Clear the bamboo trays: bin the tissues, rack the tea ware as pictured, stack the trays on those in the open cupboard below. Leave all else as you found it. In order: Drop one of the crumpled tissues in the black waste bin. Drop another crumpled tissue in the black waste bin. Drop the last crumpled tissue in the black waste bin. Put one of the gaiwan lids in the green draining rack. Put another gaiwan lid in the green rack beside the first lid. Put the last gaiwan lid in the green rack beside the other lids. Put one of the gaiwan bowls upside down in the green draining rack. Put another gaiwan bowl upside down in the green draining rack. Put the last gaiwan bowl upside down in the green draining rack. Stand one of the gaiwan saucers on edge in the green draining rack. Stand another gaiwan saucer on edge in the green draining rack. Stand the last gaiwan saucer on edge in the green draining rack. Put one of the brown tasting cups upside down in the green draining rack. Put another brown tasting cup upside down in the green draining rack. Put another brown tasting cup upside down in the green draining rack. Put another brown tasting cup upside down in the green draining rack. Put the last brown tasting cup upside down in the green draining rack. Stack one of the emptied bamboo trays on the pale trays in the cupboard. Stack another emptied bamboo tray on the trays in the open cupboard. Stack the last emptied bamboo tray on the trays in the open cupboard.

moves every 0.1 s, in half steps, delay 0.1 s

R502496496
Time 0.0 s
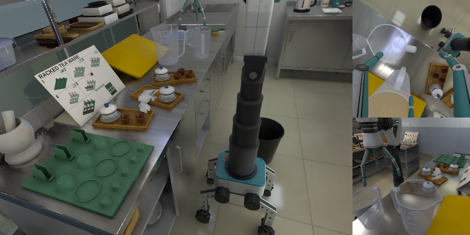C536 R521585636500600500469500405175t500404700i583548700m417548700e610526617

B497504499
B488513497
B477525494
B468535492
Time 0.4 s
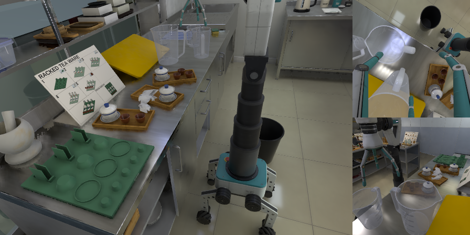C536 R524586634500600499468499405175t500404700i583548700m417548700e612526615

B463541491
R498492486 B462542491
B467536492
B475526494
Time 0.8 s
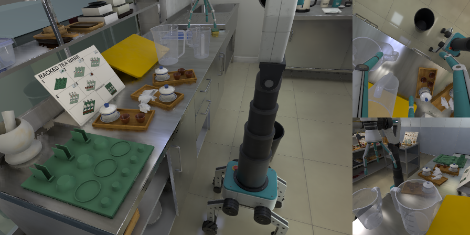C536 R536584612500600500466500406175t500404700i583548700m417548700e623526595

B487512496
hold
hold
hold
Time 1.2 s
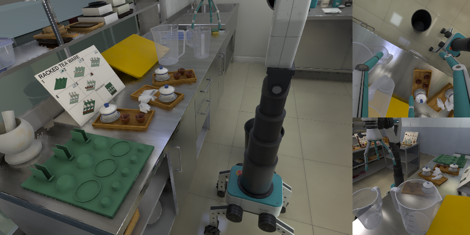C536 R541584607500600500465500406175t500404700i583548700m417548700e629526585

hold
hold
hold
hold
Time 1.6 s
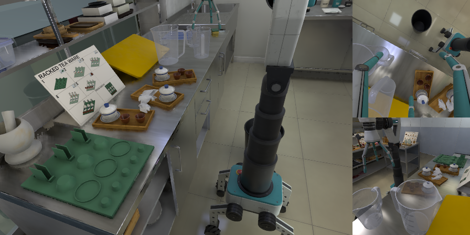C536 R541585608500600500465500406175t500404700i583548700m417548700e629526586

hold
hold
hold
R502500498
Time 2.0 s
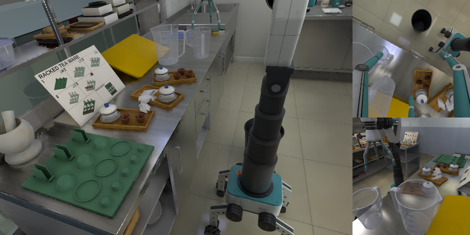C536 R541585607500600500465500406175t500404700i583548700m417548700e629526586

R501506496e502508500
R501520496e502522500
R501538496e502536500
R502554498e502544500
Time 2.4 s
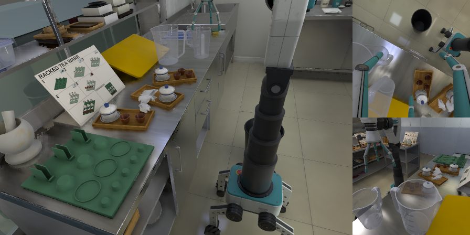C536 R541587607500600500465500406175t500404700i583548700m417548700e629527586

R502558498e502546500
R502552498e502544500
R501544496e502542500
R499540496e500540500
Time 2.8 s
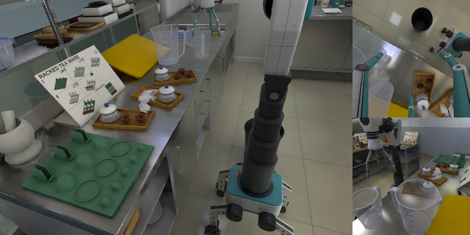C536 R541597607500600500465500406175t500404700i583548700m417548700e629535586

R499538496e500538500
R500538498e500536500
R502536498e500534500
R501534496e502534498
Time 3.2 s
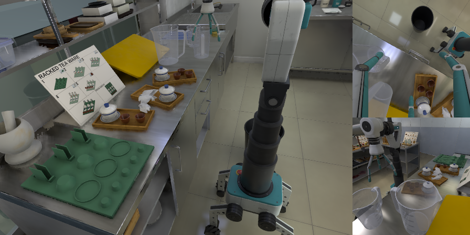C536 R541604608500600500465500406175t500404700i583548700m417548700e629541586

R501534496e502534498
R501534496e502532498
R502534498e502530498
R502530498e502526498
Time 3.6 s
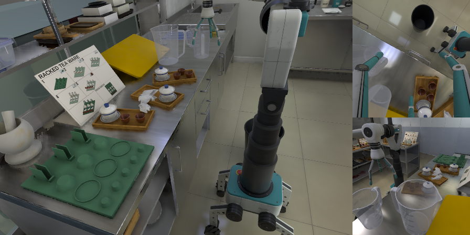C536 R541610607500600500465500406175t500404700i583548700m417548700e630547586

R502530498e502522498
R501524496e500520498
R501524496e500518498
R501518496e500518498
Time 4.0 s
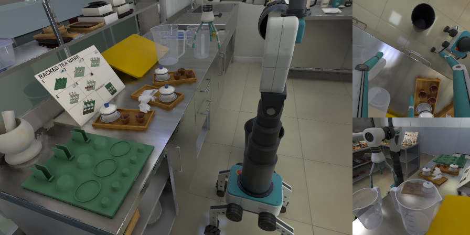C536 R541615607500600500465500406175t500404700i583548700m417548700e630551586

hold
hold
R500494498
hold
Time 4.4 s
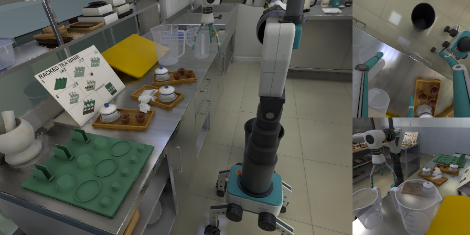C536 R541617607500600500465500406175t500404700i583548700m417548700e630554586

hold
hold
R490498485502490510500t500505500i496498500m504498500
R478496473501480522500t500510500i491495500m509495500
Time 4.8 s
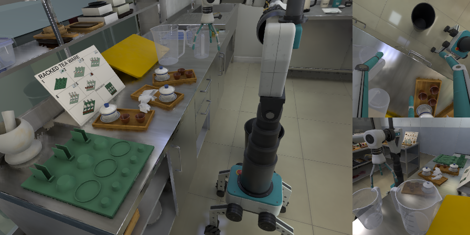C536 R541617607500600500465500406175t500404700i583548700m417548700e630554586

R463496459502468536500t500512500i490494500m510494500
R452494449501460546500t500511500i491494500m509495500
R441496442502452550500t500511500i490495500m509495500
R434498439502448552500t500511500i490495500m510495500
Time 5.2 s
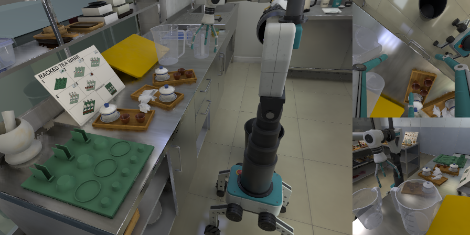C536 R533617601480598499483496402150t500419700i571540700m429541700e636546582

R429500436502446552500t500511500i490495500m509495500
R425500435502444550500t500511500i491494500m509494500
R421502431503442546500t500511500i491494500m509494500
R414502428505440544500t500511500i490494500m510494500
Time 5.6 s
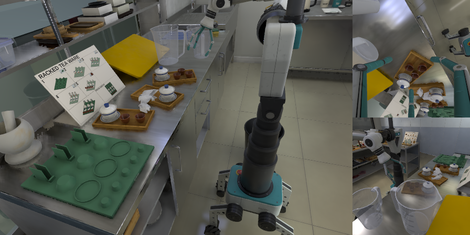C536 R519616590455589490516497401122t500434700i558534700m441534700e642542579

R405506423508438539500t500511500i490494500m510495500
R399506420509436535500t500511500i490494500m510495500
R392508415512434526500t500512500i490494500m510494500
R387510410515434520500t500512500i490494500m510494500
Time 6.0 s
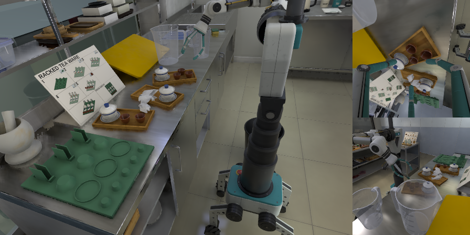C536 R503617577443578475550508414093t500448700i546526700m454527700e636550583

R380512405520432513500t500505500i496498500m509495500
R376512402525434506500t500504500i496498500m504497500
R373514400530436497500t500503499i496498499m503498499
R373514398535440491500t500513498i485491498m513492498
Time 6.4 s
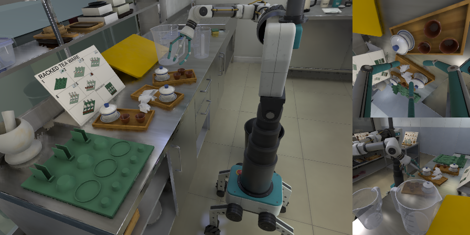C536 R483620561451578462578521441074t500457700i539522700m463521700e614568589

R375516398540444482500t500502500i498499500m503499500
R377516397545448477500t500497501m498501501e262536450
R383516399548454470500
R388516404552458468500
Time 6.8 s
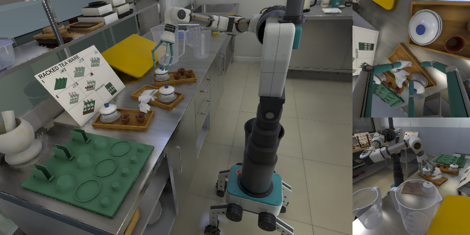C536 R463624545471590468594521474067t500460700i534520699m466520700e576583586

R399514410552464468500
R411516419548468470500
R431512436539478476500e370454405
R453508455528484484500e415452432
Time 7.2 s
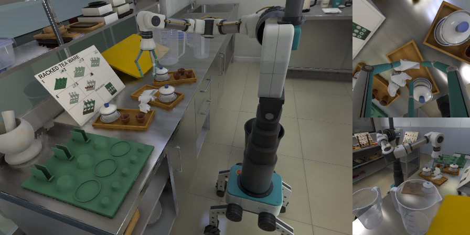C536 R448628532494599490600506499069t500459700i535520700m464520700e540579569

R476502477517492491500e456462464
hold
hold
hold
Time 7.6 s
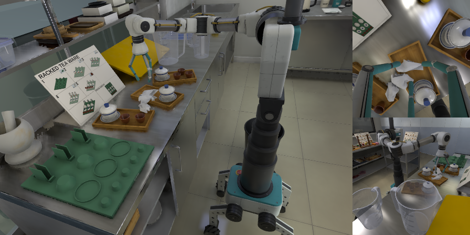C536 R444629529500600500600500505069t500459700i535520700m464520700e529573560

hold
hold
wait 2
R501496494
R501496492
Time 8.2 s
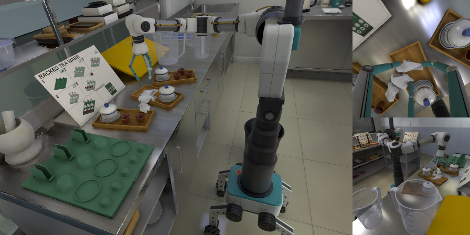C536 R444629529500600500600500505069t500459700i535520700m464520700e529573560

hold
hold
hold
R505514491
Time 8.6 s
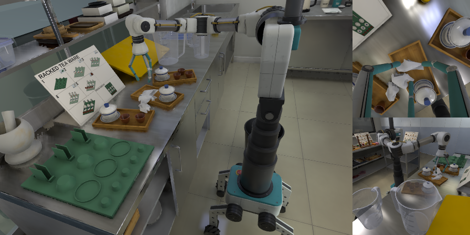C536 R444628528500600500600500505069t500459700i535520700m464520700e529573560

R508532485
R511554480
R511566480
R508570485
